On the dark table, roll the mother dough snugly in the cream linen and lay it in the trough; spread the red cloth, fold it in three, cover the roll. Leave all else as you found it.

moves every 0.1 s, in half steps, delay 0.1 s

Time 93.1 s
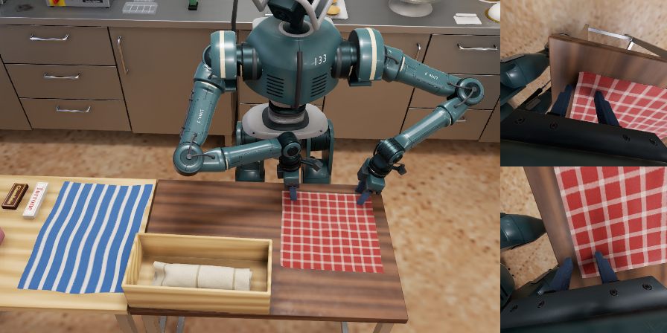C546 R534794499514599498493499400043e454737483 L587793496475597500493498400042e661717535

R497504500500500500460 L501508501501500501460
R497504500500500500460 L501508501501500499460
R499504501503500500466 L503506506
L503506506503500500500
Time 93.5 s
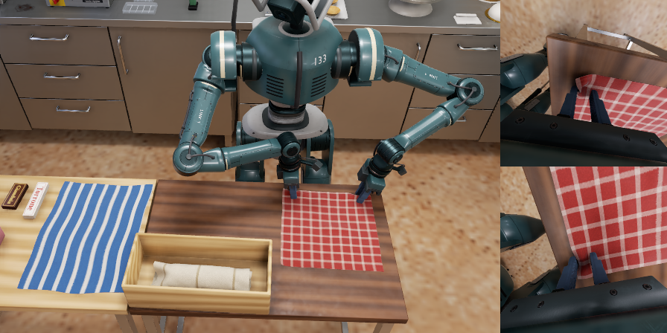C546 R534794499514599497493498400016e453737483 L587793496475597500493498400014e661717535

L502508504
R499506501500500500500
hold
L501506501
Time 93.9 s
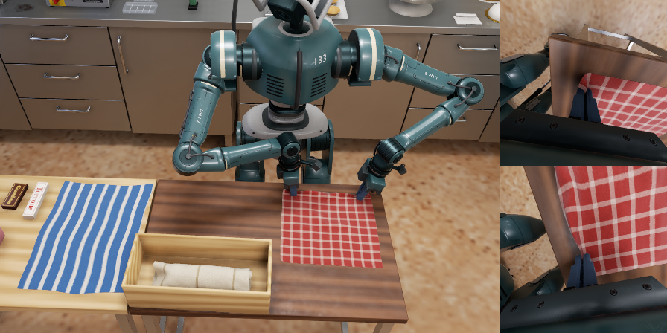C546 R534794499515599497493498400002e453737483 L587793497474597500493498400002e661716535

hold
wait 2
R498476493509500502500 L501478493510500498500
R498448485517500502500 L501450484520500499500
R497438470521500500500 L498440469523500499500
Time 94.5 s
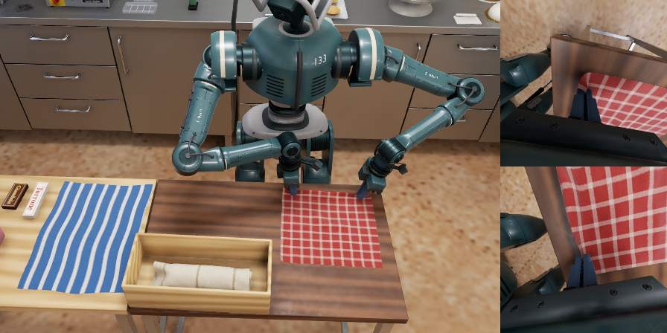C546 R534789498514599503493504400002e452734482 L587788495475597507493505400002e661716533

R495448461524500500500 L498450458523500499500
R496464448524500500500 L497464446523500499500
R495476439523500499500 L495476439523500499500
R495490434521500498500 L494490432523500499500
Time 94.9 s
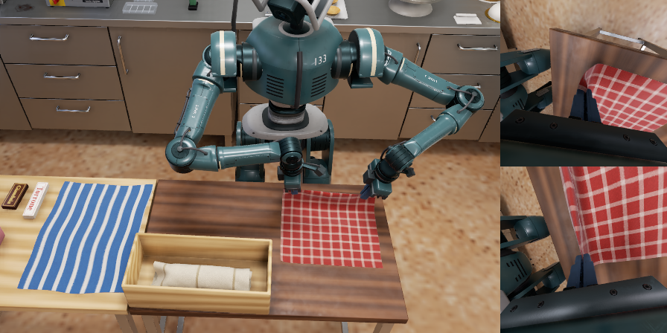C546 R533780487515597520493522403002e450728480 L587780484476594523494522403002e656718521

R497504432520500499500 L494504432521500498500
R497520435521500500500 L494518435521500498500
R497532441523500499500 L497530441521500498500
R498546452524500497500 L498546452523500499500
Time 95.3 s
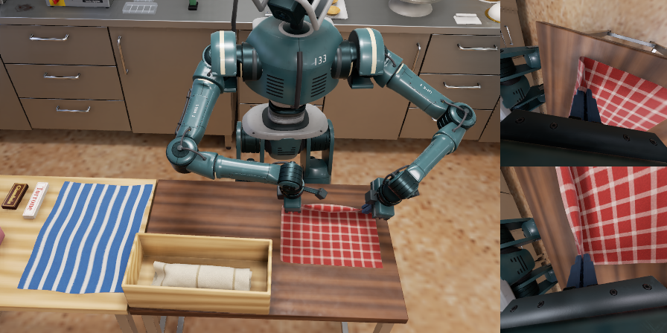C546 R532783474516592536493538408002e453728479 L586783470477589538494538408002e645723507

R498552466520500499511 L497554465520500499511
R499534480500500500500 L499538477501500499500
R499514489480500501514 L501514487480500501515
R498502490468500503500 L501500493467500500500
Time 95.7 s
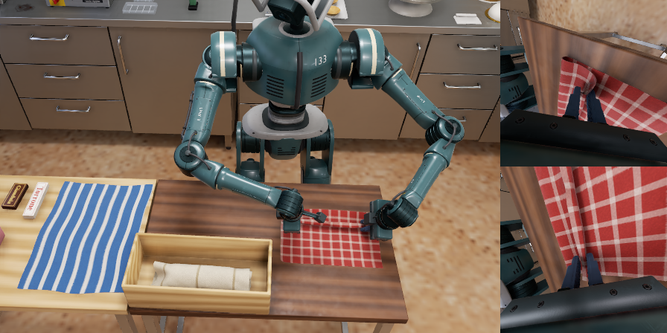C546 R532790468516591538494539408021e455731479 L585790465477589540493540409020e640726503

R499500489465500503500 L501500490463498502500
R499500486463500502500 L501502484462498503500
R499500483462500501500 L500502482462500503500
R499500477462500501500 L499500477463500502500
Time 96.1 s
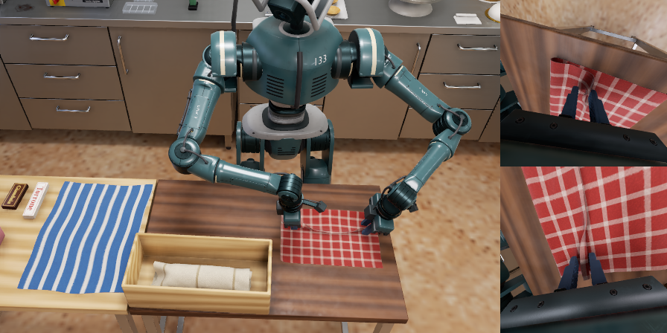C546 R532790465514598512493513401021e452728479 L585790462475596515493513401020e647725510

R499498472463500502500 L497496470465500503503
R497488468476500503500 L497488468476500503500
R498478463490500502513 L498480463490500499511
R497470459511500502500 L498468458510500495500
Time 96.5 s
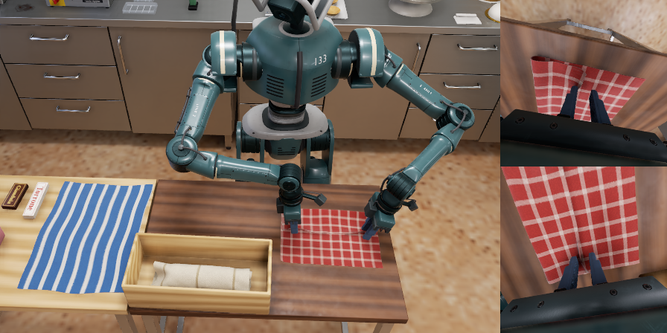C546 R531788458513599494493495400022e451726478 L585788455474597497493496400032e648724512

R498464458527500503521 L496462456526500492510
R496464448527500503500 L493464451526500492500
R495476439517500502500 L493476442517500493500
R496496421494500503500 L495496422494500497500
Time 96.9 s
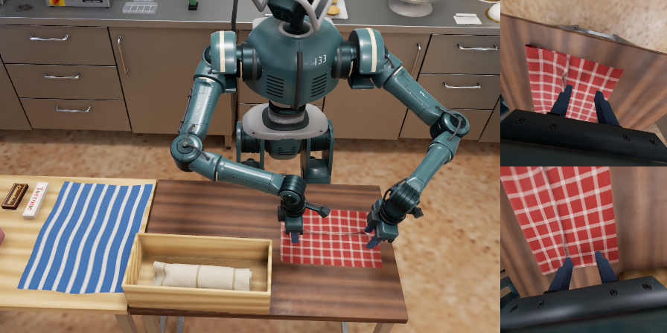C546 R530781447511599511493511401043e457721475 L584781444480597513494512401042e638722498

R496512412476500503500 L494514411476500500500
R497512441477500501500 L495514439477500501500
R499506477 L499504477
hold
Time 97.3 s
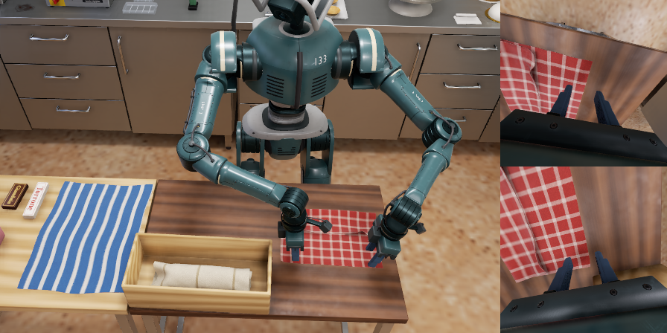C546 R529783435510600499493500400043e460720474 L583783432479598502493500400042e633722495

hold
hold
hold
R500520503503498500500 L502522504503500500500
R502540504506498500500 L503542506504498498500
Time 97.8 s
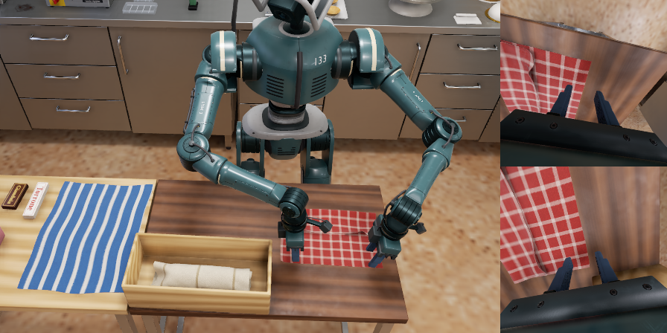C546 R530783435510600499493499400043e460721474 L583783432479598501494500400042e633723495

R503548503 L503548503503498500500
R501542501 L501540501
R501526501 L499524501
hold
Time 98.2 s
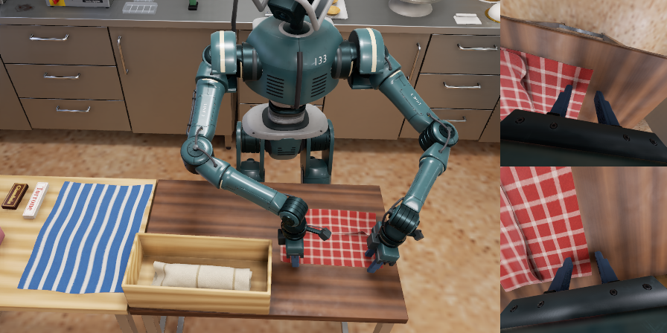C546 R530793436510600501494502400043e462725475 L584792432479598503494502400042e632726495

hold
R500500500
L501500499
R500504500 L500502500
R500506500 L499506501
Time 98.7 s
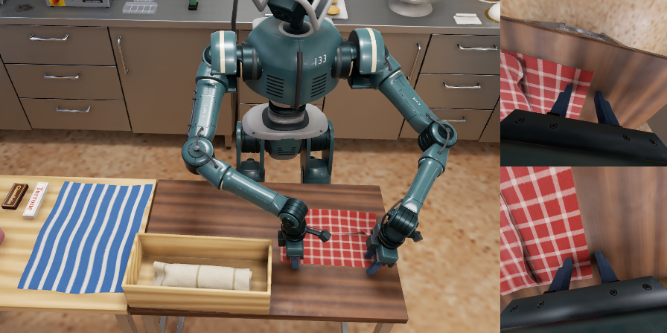C546 R530793436510600501494502400043e462725475 L584793432479598503495502400042e631726495

R500508500 L497508500
R503508500 L499508499
R503510500 L499510499
R500510500500500500460 L500510500500500500460
